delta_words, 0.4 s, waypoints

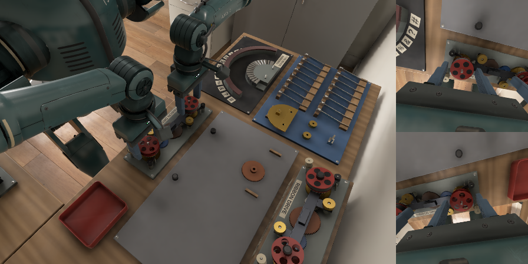R -110 499 319, -1 100 0, -57 0 -82, 64. L -13 500 458, 0 100 0, -57 0 -82, 64. Base. Camera 550, 2 81 58, 100 -2 0

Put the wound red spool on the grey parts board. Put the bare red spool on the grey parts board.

R down 5 tipaway 0 L left 1 down 5 tipaway 0 B500500500
